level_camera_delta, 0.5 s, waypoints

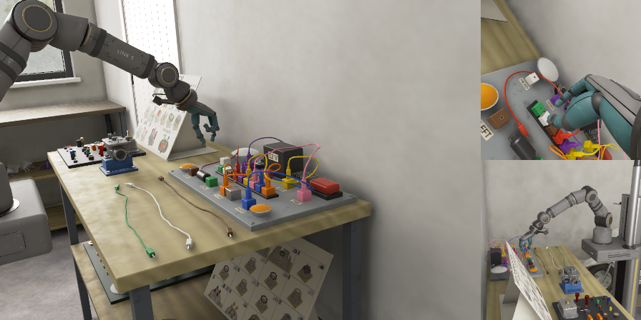R -106 258 1190, 9 100 -3, 79 -5 62, 8, tips 12 25 105, 13 54 105, 6 37 62. Base. Camera 378, -2 26 96, 100 6 0

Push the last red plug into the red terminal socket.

R485553505506530509499t500501500i500501500m500500500 B500500500
